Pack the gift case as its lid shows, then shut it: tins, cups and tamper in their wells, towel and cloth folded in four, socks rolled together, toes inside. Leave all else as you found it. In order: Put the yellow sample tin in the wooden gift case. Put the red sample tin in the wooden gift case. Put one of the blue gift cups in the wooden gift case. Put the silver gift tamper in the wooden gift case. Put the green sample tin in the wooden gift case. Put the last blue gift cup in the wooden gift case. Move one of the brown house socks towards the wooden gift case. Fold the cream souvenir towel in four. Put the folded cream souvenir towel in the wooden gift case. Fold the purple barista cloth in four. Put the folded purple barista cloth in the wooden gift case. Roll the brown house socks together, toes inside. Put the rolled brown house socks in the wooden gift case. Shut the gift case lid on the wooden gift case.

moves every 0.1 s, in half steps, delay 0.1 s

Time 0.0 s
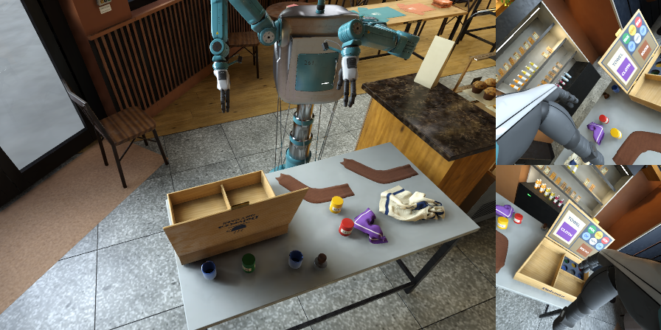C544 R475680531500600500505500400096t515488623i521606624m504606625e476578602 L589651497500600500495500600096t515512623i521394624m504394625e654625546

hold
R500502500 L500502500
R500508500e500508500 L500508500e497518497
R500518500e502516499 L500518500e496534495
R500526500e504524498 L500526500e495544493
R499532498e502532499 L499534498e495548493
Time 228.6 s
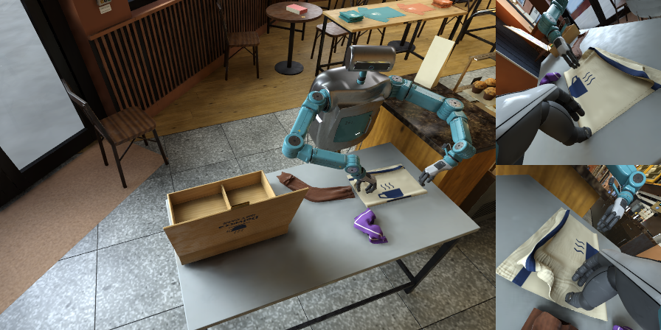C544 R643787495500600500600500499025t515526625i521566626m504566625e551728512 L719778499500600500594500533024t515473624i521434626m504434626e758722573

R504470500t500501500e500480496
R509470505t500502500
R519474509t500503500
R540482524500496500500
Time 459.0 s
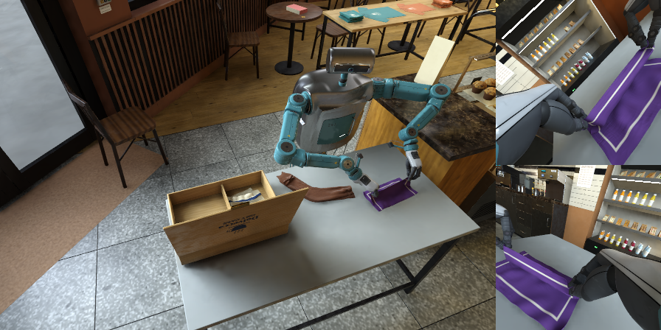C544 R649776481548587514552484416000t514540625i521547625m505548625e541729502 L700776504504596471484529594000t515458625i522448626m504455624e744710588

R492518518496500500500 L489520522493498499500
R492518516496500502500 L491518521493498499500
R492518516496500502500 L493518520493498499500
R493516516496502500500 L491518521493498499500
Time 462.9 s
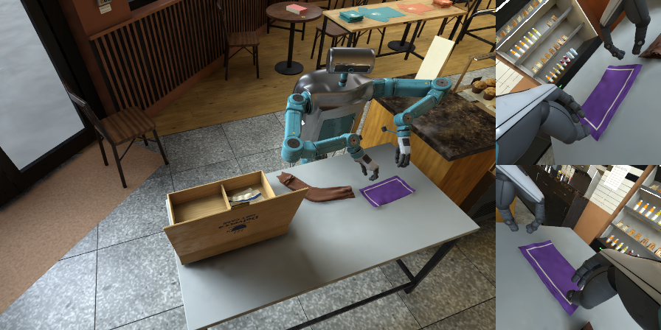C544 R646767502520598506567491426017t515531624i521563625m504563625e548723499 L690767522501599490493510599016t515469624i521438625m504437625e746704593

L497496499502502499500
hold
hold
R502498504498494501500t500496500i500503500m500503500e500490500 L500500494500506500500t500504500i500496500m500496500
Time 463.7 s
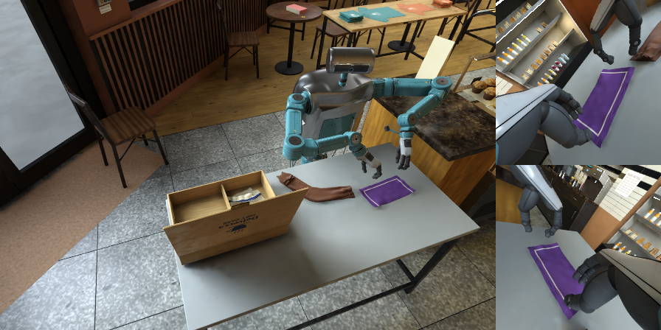C544 R648765503517598506575491434033t515523624i521571625m504571625e549719499 L689766519500600492504508600033t515477624i521429625m504429625e745702592

R512496514497464503500m500508500 L492504460502536499500e487482475
R513494516495464504500 L492504460502536499500e486480471
R513494516495464504500 L493502457502536499500
R513496516498464505500 L493504457502536499500
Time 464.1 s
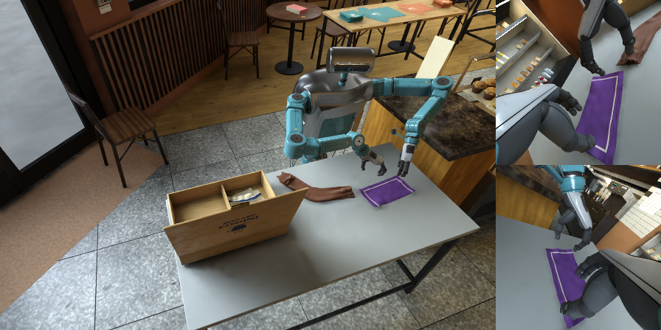C544 R651764507511599507591493460059t515509624i521584625m504584625e551716499 L687767509499600495532505594054t515487624i521419625m504419625e743698587

R512496514497464503500e514482498 L491504458502536499500
R514496514495464504500 L490508461502536499500
R518498512495464504500 L488512461502536499500
R524500505495464504500 L486522465502536499500
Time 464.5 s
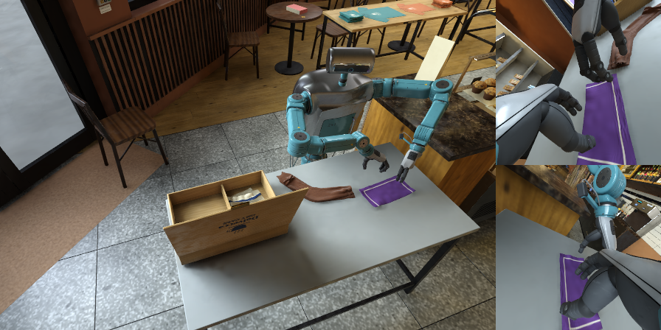C544 R653763510505600507599496486060t515509624i521584625m504584625e554713498 L685768500498600497556503583054t515488624i521419625m504419625e739698579

R529500501496462502500 L483528468501538497500
R530502500494462502500 L482532471501538497500
R530504499494464502500 L480532472501536497500
R530504499494464502500 L480534472499536498500
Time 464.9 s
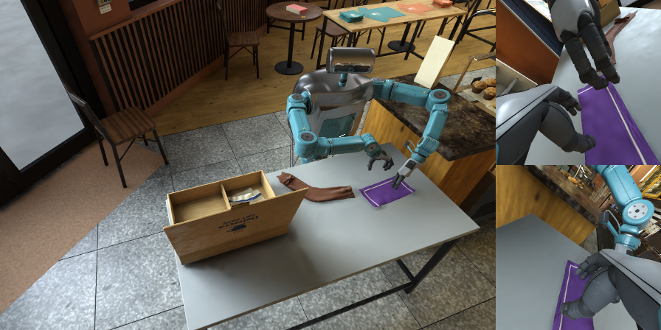C544 R659764510502600504599498513060t515509624i521584625m504584625e562714498 L681774493499600499576501564054t515488624i521419625m504419625e734707569

R530504499494464500500 L480532472499536498500e463538457
R528504499496468500500 L483532475502530499500e462530460
R522502500496476500500 L485528480500524500500
R510504498498486501500 L492526490499514498500
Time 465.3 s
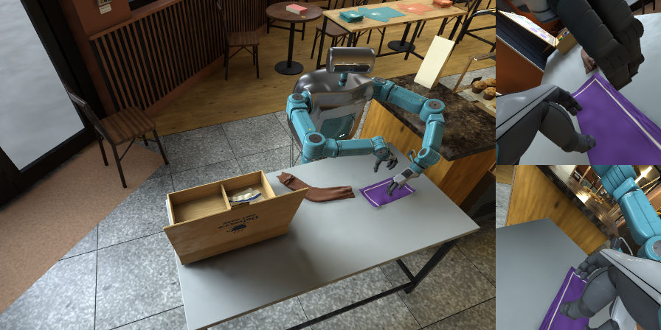C544 R665764510500600501593499537060t515509624i521584625m504584625e572716499 L677781488499600501590500545054t515488624i521419625m504419625e727715560

R504504498 L498520496
L502520499
R500504500 L502520499
R500504500 L500516500
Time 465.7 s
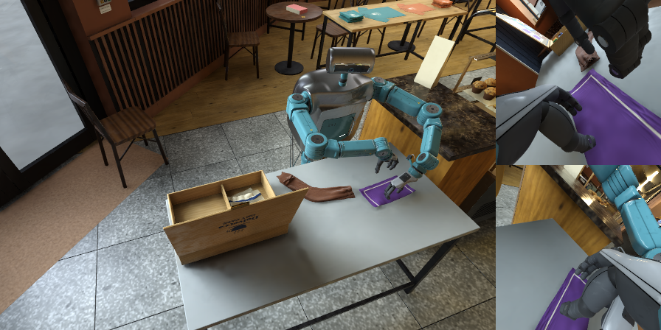C544 R666765510500600501591500541060t515509624i521584625m504584625e574718499 L677786487500600500591500541054t515488624i521419625m504419625e724719558

L500512500
R500502500
hold
hold
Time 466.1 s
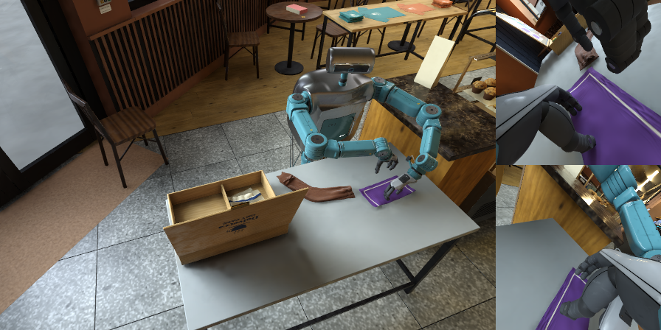C544 R666766510500600501591500541060t515509624i521584625m504584625e574718499 L677787487500600500591500541054t515488624i521419625m504419625e724720558

hold
Lt500496500i500503500m500502500
Lt500494500i500505500m500504500
Lm500504500
Lt500495500i500505500m500504500
Lt500496500i500504500m500504500
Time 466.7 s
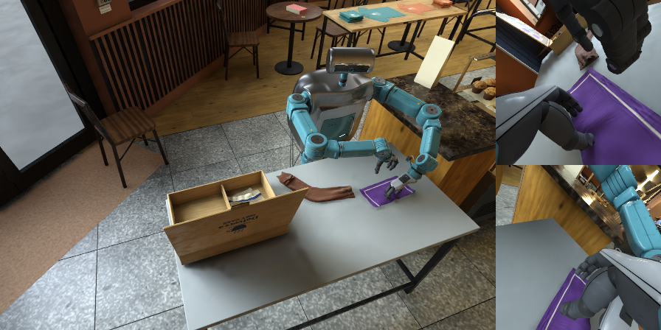C544 R666766510500600501591500541060t515509624i521584625m504584625e574718499 L676787487500600500591500541046t515484624i521423625m504423625e724720558

Lt500496500i500504500m500504500
Lt500496500i500504500m500504500
Lt500496500i500504500m500504500
Lt500496500i500504500m500504500
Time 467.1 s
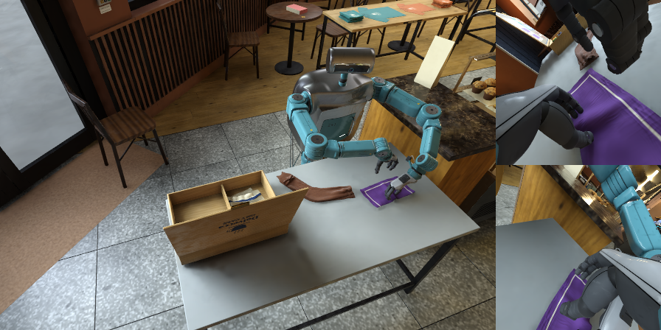C544 R666766510500600501591500541060t515509624i521584625m504584625e574718499 L677787487500600500591500541038t515480624i521427625m504427625e724720558

L500504500t500496500i500504500m500504500
Lt500495500i500504500m500504500
Lt500495500i500504500m500504500
Lt500495500i500504500m500504500
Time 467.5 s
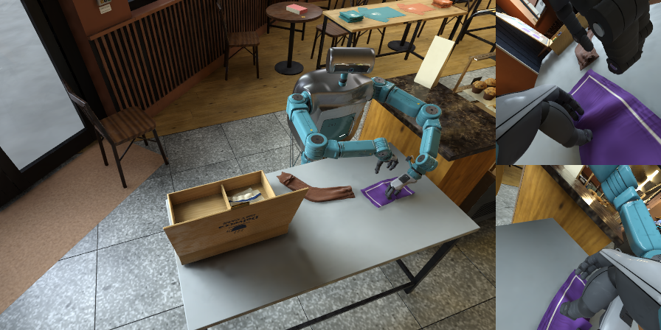C544 R666766510500600501591500541060t515509624i521584625m504584625e574718499 L676787487500600500591500541030t515476625i521431625m504432625e724720558

Lt500495500i500505500m500504501
Lt500495500i500505500m500504501
Lt500495500i500505500m500505500
Lt500495500i500505500m500506500
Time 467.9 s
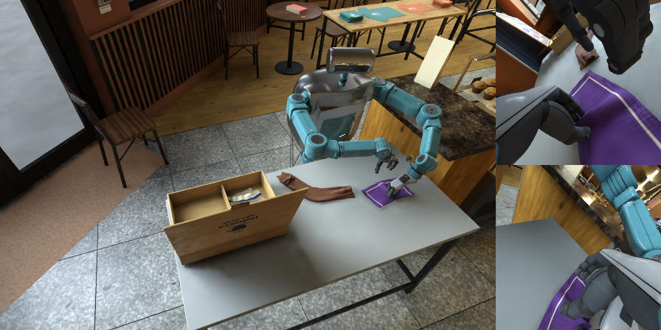C544 R666766510500600501591500541060t515509624i521584625m504584625e574718499 L676787486500600500591500541020t515471625i521436625m504437626e724720558

Lt500494500i500505500m500506500
Lt500494500i500506500m500505500
Lt500493500i500506500m500506500
Lt500493500i500506500m500506500
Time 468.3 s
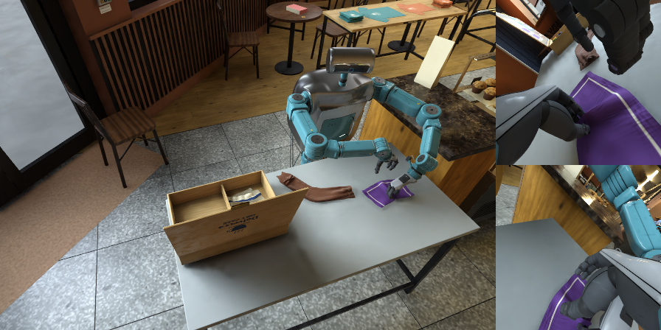C544 R666766510500600501591500541060t515509624i521584625m504584625e574718499 L676787486500600500591500541010t515467625i521441626m504444626e724720558

Lt500492499i500507499m500506499
Lt500496499i500508499m500507499
Li500508498m500507499
Li500508498
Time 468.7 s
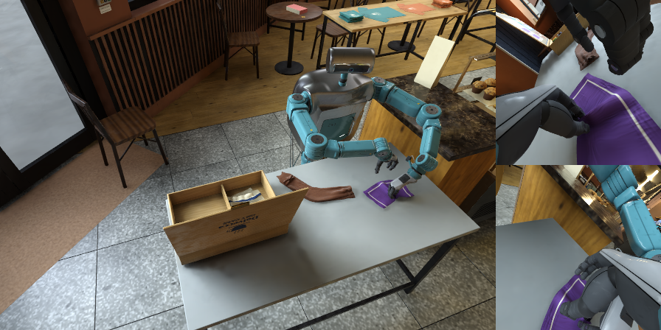C544 R666766510500600501591500541060t515509624i521584625m504584625e574718499 L676787486500600500591500541002t515465626i521447626m504449626e724720558

Lt501484496i499507497m501503498
Lt502475492i498512495m501505496
Lt503468488i498516493m501508495
Li499517492
hold
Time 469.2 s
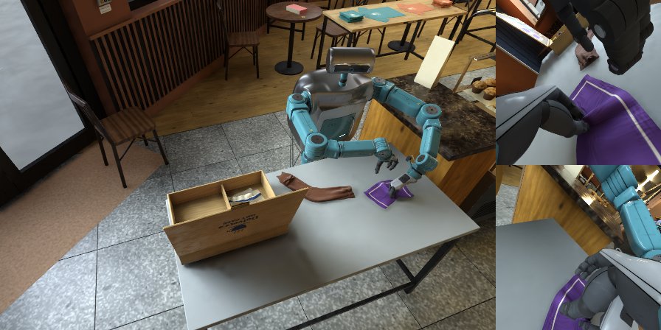C544 R666766510500600501591500541060t515509624i521584625m504584625e574718499 L676787486500600500591500541000t515464626i520448626m504449626e724720558

hold
Li500518492
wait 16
L501502502
L501496502
L501490502
L500482500
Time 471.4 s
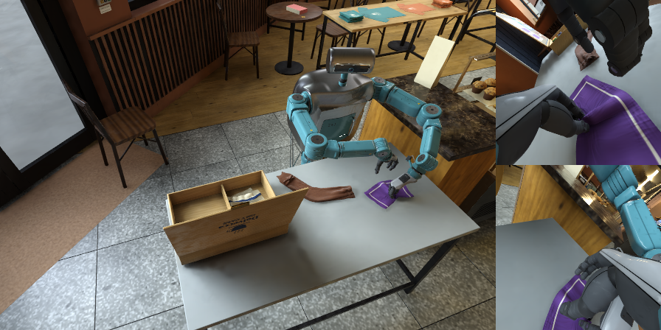C544 R666766510500600501591500541060t515509624i521584625m504584625e574718499 L676787487500600500591500541000t515463626i520448626m503449626e724720558

L500476500
L500476500
L502476499
L502478499
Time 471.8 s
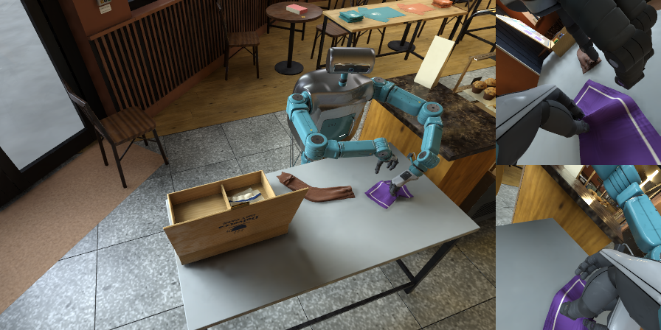C544 R666766510500600501591500541060t515509624i521584625m504584625e574718499 L676782487500600500591500541000t515463626i520448626m504449626e725718558

L500484500
L498488501
hold
hold
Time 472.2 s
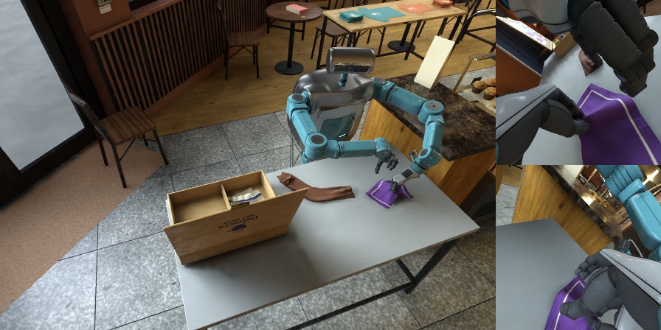C544 R666766510500600501591500541060t515509624i521584625m504584625e574718499 L677779487500600500591500541000t515463626i520448626m503449626e725716559

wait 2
R503506497500502500500t500504500i500499500m500499500
R504516494500504500500t500510500i500495500m500497500
R507528491500506500500t500504500i500498500m500499500
R513536488500508500500t500499500m500499500
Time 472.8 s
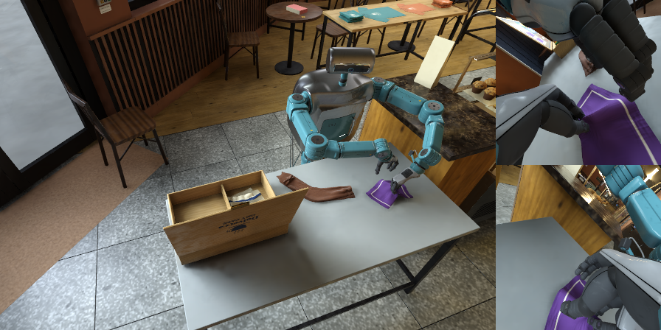C544 R667767509500600501592500539055t515513624i521582625m504583625e574719499 L677778487500600500591500541000t515463626i520448626m504449626e725716559

R514540486500508500500t500496500i500502500e512512504
R512540487500508500500i500501500
R509534490497506499500
R506532493497504499500
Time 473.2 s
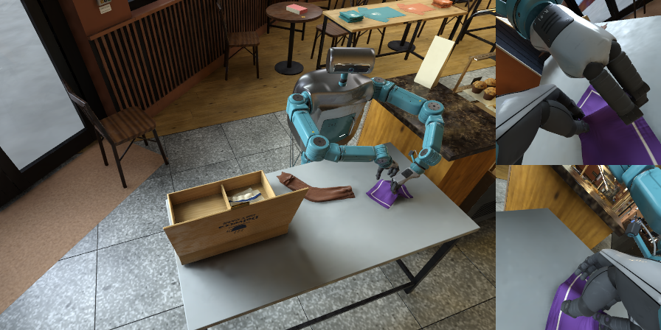C544 R669775506500600501594500534055t515512624i521582625m504582625e577722500 L677778487500600500591500541000t515463626i520448626m504449626e725716559

R503528492500502500500
R502528495
R503526497
R503526497
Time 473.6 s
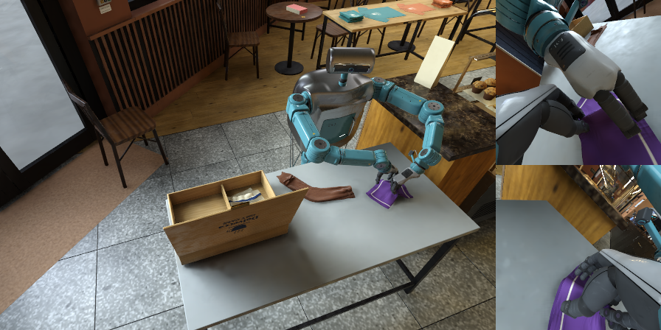C544 R670782505500600500595500532055t515512624i521582625m504582625e578726501 L676778487500600500591500541000t515463626i520448626m504449626e725716559

R501520497
R501514497
hold
R500502500
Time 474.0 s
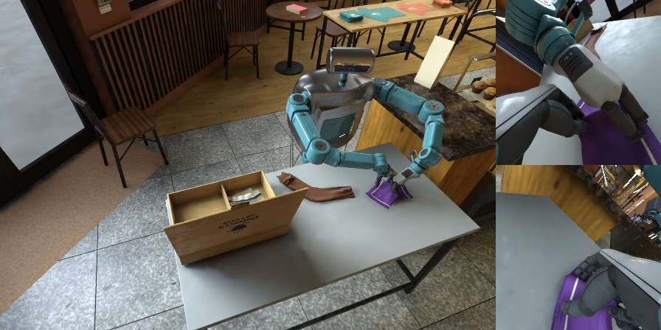C544 R671786504500600500595500532055t515512624i521582625m504582625e578728502 L676778487500600500591500541000t515463626i520448626m504449626e725716559

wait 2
Rt500503500i500497500m500497500
Rt500505500i500495500m500495500
Rt500505500i500495500
Rt500504500i500495500m500495500
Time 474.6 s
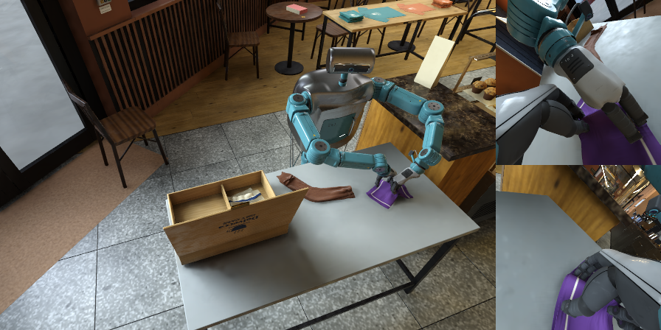C544 R671786504500600500595500532051t515514624i521580625m504580625e578728502 L676778487500600500591500541000t515463626i520448626m504449626e725716559

Rt500504500i500495500m500495500
Rt500504500i500495500m500495500
Rt500504500i500495500m500495500
Rt500504500i500495500m500495500
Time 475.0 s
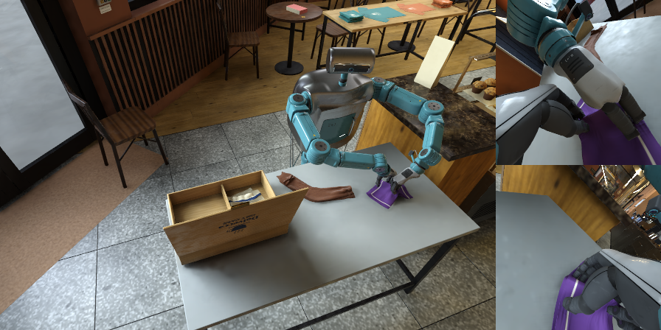C544 R671786504500600500595500532040t515519624i521573625m504574625e578728502 L676778487500600500591500541000t515463626i520448626m504449626e725716559

Rt500504500i500495500m500495500
Rt500504500i500495500m500495500
Rt500504500i500495500m500495500
Rt500504500i500495500m500495500
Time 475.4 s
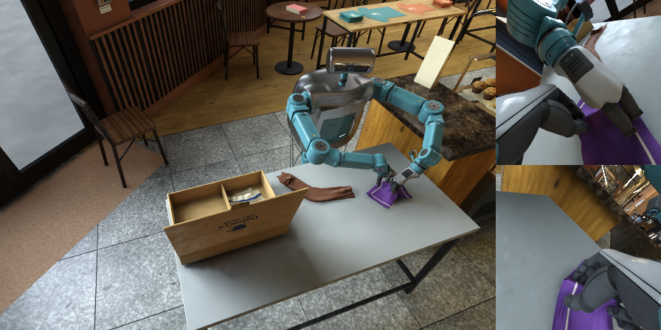C544 R671786504500600500595500532029t515523624i521567625m504568625e578728502 L676778487500600500591500541000t515463626i520448626m504449626e725716559

Rt500505500i500495500m500495500
Rt500505500i500495500m500495500
Rt500505500i500494500m500495500
Rt500505500i500494500m500495500
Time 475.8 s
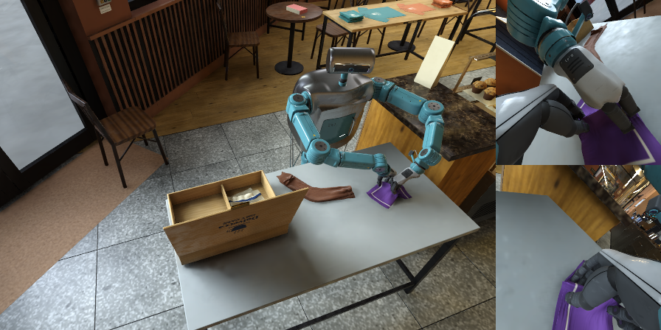C544 R671786504500600500595500532018t515529625i521561626m504562625e578728502 L676778487500600500591500541000t515463626i520448626m504449626e725716559

Rt500505500i500494500m500495500
Rt500505500i500494500m500495500
Rt499505500i500494500m500495500
Rt499506500i500493499m500494500
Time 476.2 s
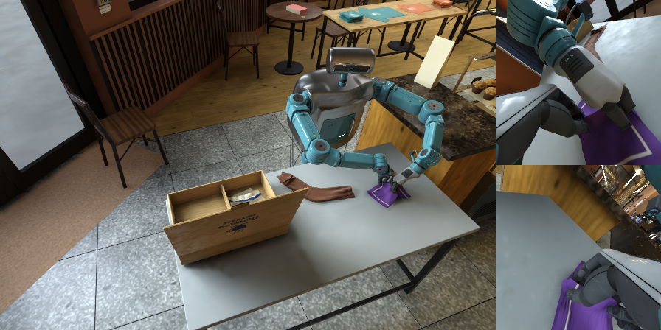C544 R671786504500600500595500532006t516534625i521555626m504556626e578728502 L676778487500600500591500541000t515463626i520448626m504449626e725716559

Rt500507499i500493498m500494499
Rt500505499m500493499
Rt500510497i499493498m500496498
Rt501520493i498488495m501494496
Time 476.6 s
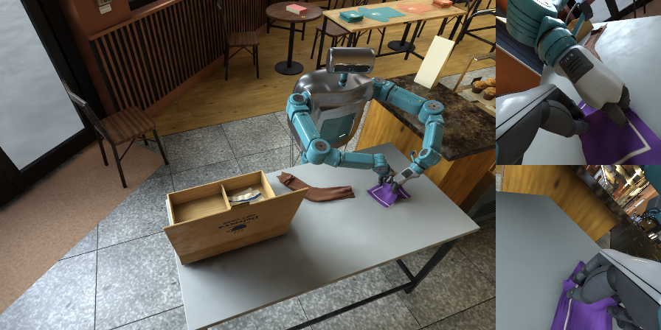C544 R671786504500600500595500532002t516534626i522551626m504552626e578728502 L676778487500600500591500541000t515463626i520448626m504449626e725716559

Rt502529489i497483492m501491495
Rt502530488i497481491m501490495
hold
hold
hold
Ri498480491
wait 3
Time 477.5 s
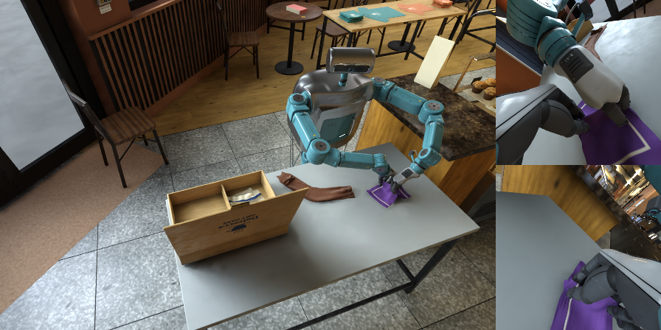C544 R671786504500600500595500532001t515535625i521551626m503552626e578728502 L676778487500600500591500541000t515463626i520448626m504449626e725716559

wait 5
R500498500
R500492500 L502498499500502500500
R499484503 L502496499500504500500
R497478503 L500494500500506500500
R499474503500498500500 L500494500500506500500
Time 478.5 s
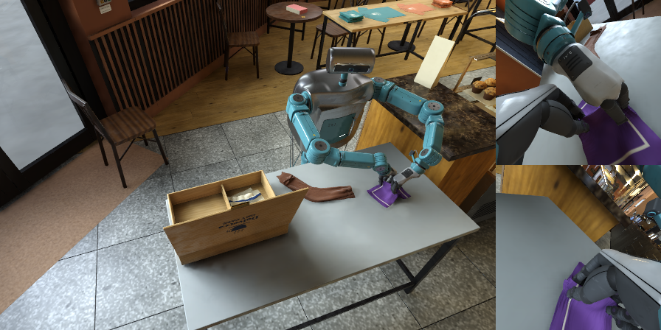C544 R671784505500600500595500532001t515535625i521551626m503552626e578728501 L677778487500600500592500540000t515463626i520448626m504449626e725716558

R499472503 L500494500500504500500
R500472504 L500492500500504500500e497490497
R498470505 L500486500500506500500
R498464505500498500500e500474496 L501478502
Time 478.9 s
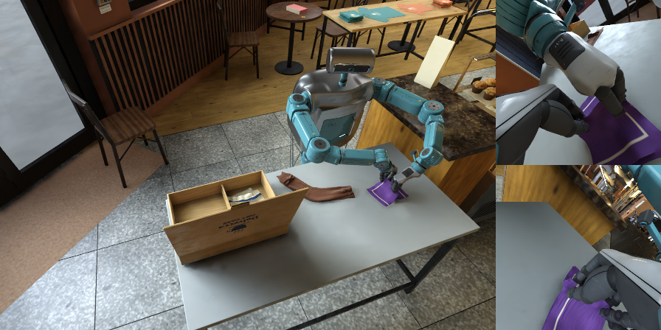C544 R670779505500600500594500533001t515535625i521551626m503552626e577725501 L677777487500600500593500537000t515463626i520448626m503448626e724715558

R500460504 L502470504500502500500
R500454504 L502458504
R500450504 L500452504
R499448507 L499450507
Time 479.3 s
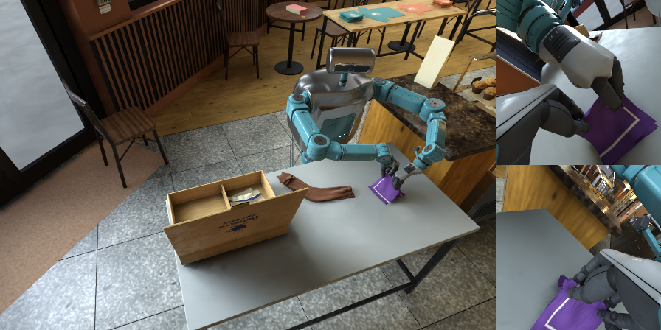C544 R670770506500600500594500534001t515535625i521551626m503552626e577719500 L677770487500600500594500534000t515463626i520448626m503448626e725712558

R499448509 L499448509
R500446515 L499446513e506464508
R500444522 L499444520
R500442526 L500444526
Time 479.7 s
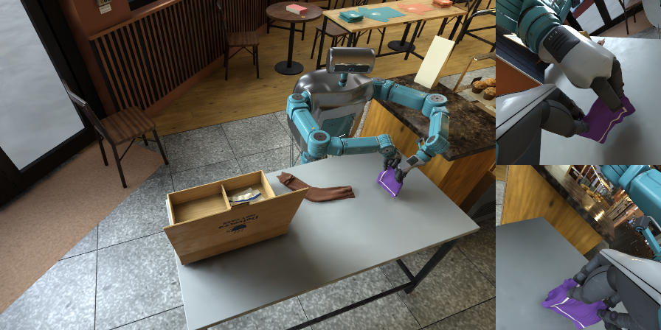C544 R670759508500600500594500534001t515535625i521551626m503552626e577714500 L677759489500600500594500534000t515463626i520448626m503448626e726706560

R499444529e503462501 L499444529
R498448533e501460502 L500448530
R498452538 L498452538
R499456546 L499458546
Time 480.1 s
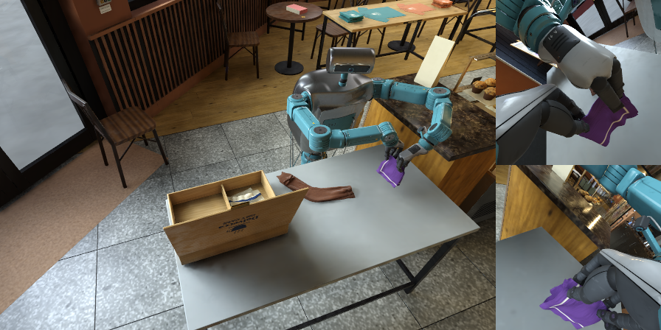C544 R670748513500600500594500534001t515535625i521551626m503552626e577706500 L676748494500600500594500534000t515463626i520448626m503448626e730699565

R500462552 L499464550
R500468552 L500468552e519478535
R498472548 L500472548e516478534
R500480537 L500480537
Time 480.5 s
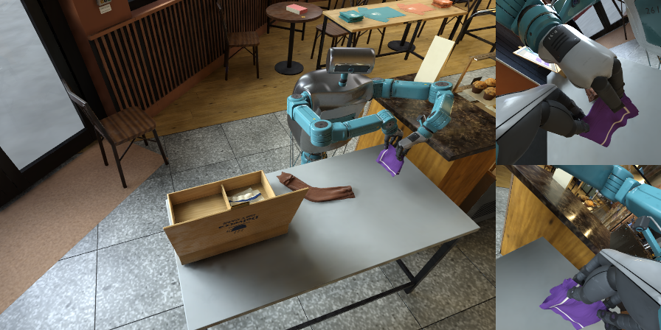C544 R670739525500600500594500534001t515535625i521551626m503552626e578700501 L676738506500600500594500534000t515463626i520448626m503448626e735695573

R500488522 L498490522
R499494509 L499496509
R499498503
hold
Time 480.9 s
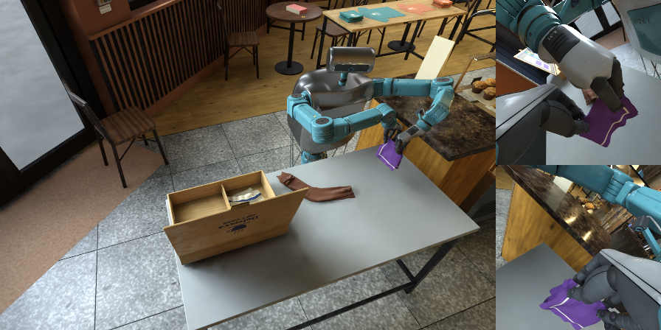C544 R669736530500600500594500534001t515535625i521551626m503552626e579697502 L676736511500600500594500534000t515463626i520448626m503448626e737693577

hold
hold
L500500500500502500500
hold
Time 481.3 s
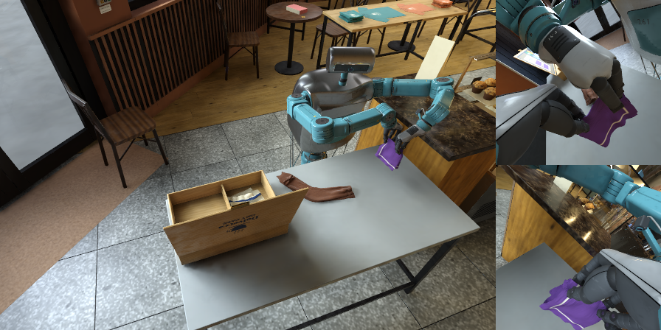C544 R669736530500600500594500534001t515535625i521551626m503552626e579697502 L676735511500600500594500534000t515463626i520448626m503448626e737693577

hold
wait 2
B500497500
B500490500
B500482500
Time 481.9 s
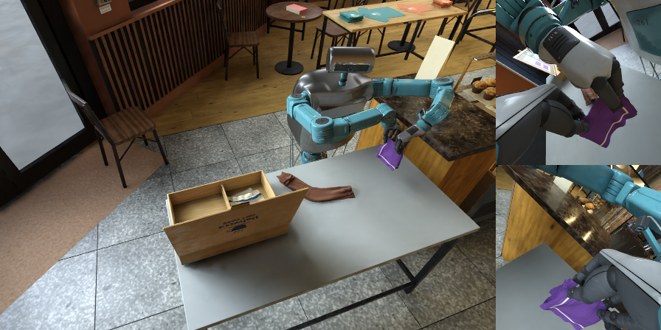C544 R669736530500600500594500534001t515535625i521551626m503552626e578697502 L676735511500600500594500533000t515463626i520448626m503448626e736693577

B500474500
B500466500
B500459500
B500453500
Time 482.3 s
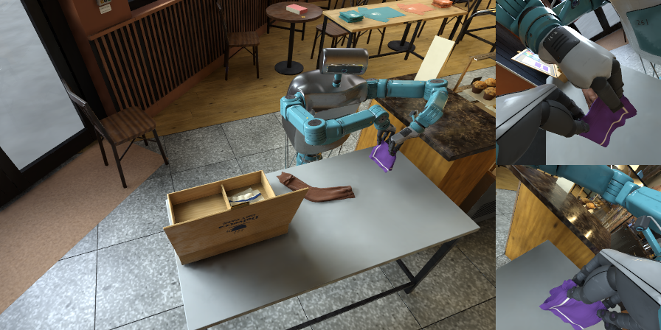C544 R659736527500600500594500534001t515535625i521551626m503552626e568697498 L666735508500600500594500533000t515463626i520448626m503448626e726693573

B500447499
B500442499
B500438500
B500435500
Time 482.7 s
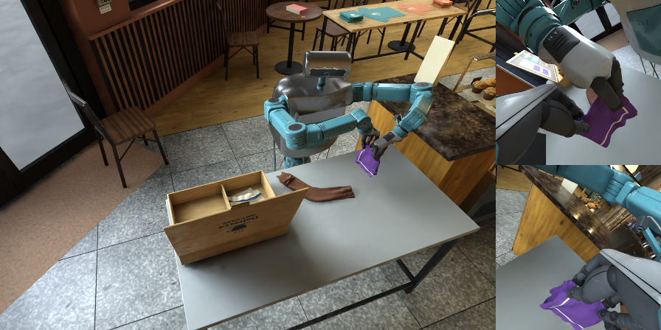C544 R640736520500600500594500534001t515535625i521551626m503552626e546697490 L647735501500600500594500533000t515463626i520448626m503448626e704693565

B500433500
B500432500
B500431500
B500432499
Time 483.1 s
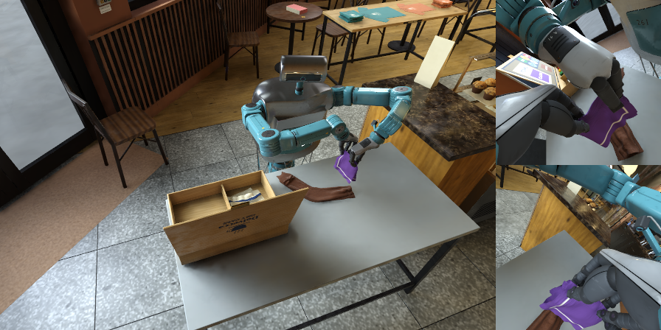C544 R612736510500600500594500534001t515535625i521551626m503552626e518697480 L619735491500600500594500533000t515463626i520448626m503448626e676693555

B500434499
B500438500
B500442500
B500446500
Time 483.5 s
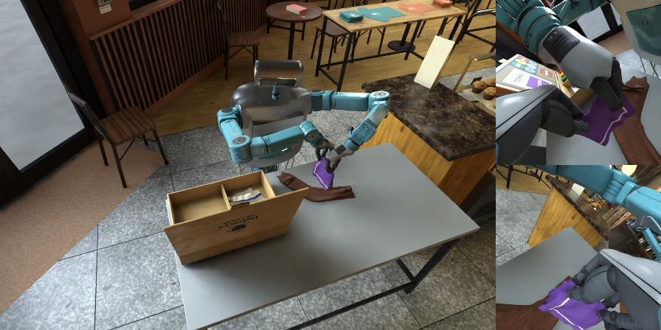C544 R584736500500600500594500534001t515535625i521551626m503552626e490697471 L590735481500600500594500533000t515463626i520448626m503448626e648693545

B500451500
B500458500
B500465500
B500473500
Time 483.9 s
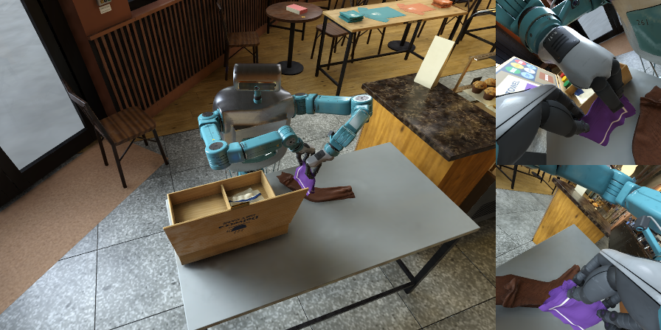C544 R559736491500600500594500534001t515535625i521551626m503552626e469697463 L566735472500600500594500533000t515463626i520448626m503448626e627693538

B500481499
B500489499
hold
hold
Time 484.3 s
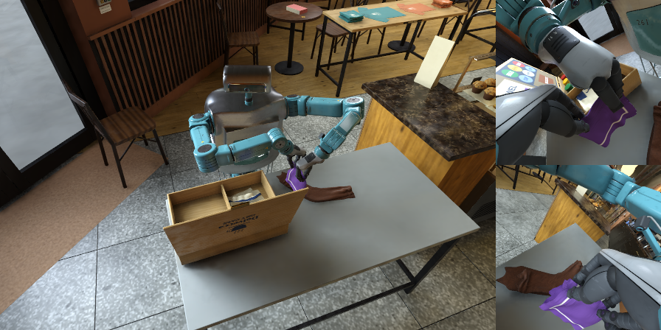C544 R551736488500600500594500534001t515535625i521551626m503552626e460697460 L557735469500600500594500533000t515463626i520448626m503448626e618693535

B500500500
hold
hold
hold
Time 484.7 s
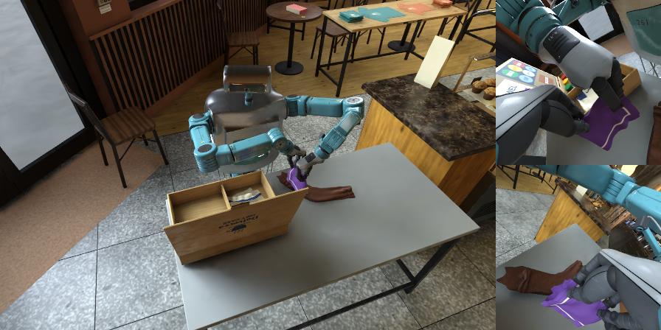C544 R551736488500600500594500534001t515535625i521551626m503552626e460697460 L557735469500600500594500533000t515463626i520448626m503448626e618693535

hold
hold
hold
hold
